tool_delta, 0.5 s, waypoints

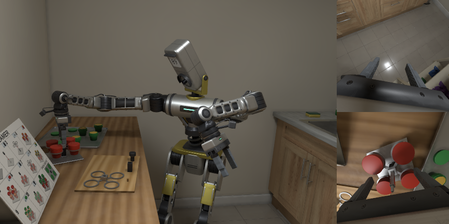R -512 502 1378, 1 100 0, -45 0 90, 110. L 230 428 927, 49 81 -32, -55 0 -83, 72. Base. Camera 607, 1 24 97, 100 -4 0

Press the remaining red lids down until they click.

R500500510499500576500 L500500500499500501499 B500500500
